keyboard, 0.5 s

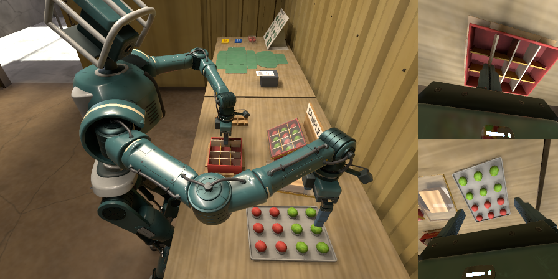R 265 559 408, -1 100 0, -10 0 -100, 110. L 48 678 836, -1 100 0, -9 0 -100, 2. Base. Camera 746, -2 62 78, 100 4 0

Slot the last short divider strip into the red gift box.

L> f12 x2
